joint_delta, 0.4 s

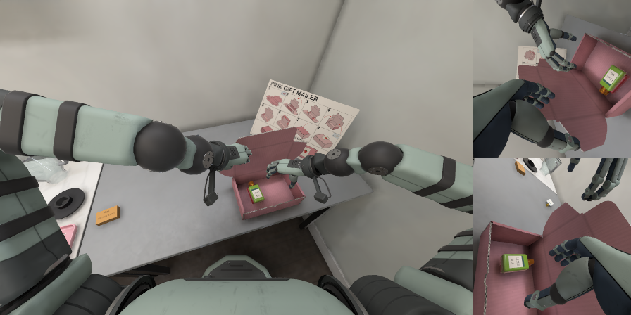R joints 113 68 73 133 45 -4 -82, 398 -149 977, 4 7 -100, 49 87 8, 69, tips 12 -1 105, 18 80 105, 3 80 105, -11 81 102. L joints 139 26 73 134 50 8 -51, 401 12 1069, 38 16 -91, -41 91 -1, 69, tips 12 2 105, 18 -79 106, 3 -81 105, -11 -81 102. Torso joints 727. Base. Head 0 52. Camera 129 -1 1453, 61 0 -79, 0 -100 0

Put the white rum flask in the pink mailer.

R500498500497500499500501t500500500i500500500m501500500r500500500 L586634500491568374473499t500500500i500500500m500501500r500500500 B500500500
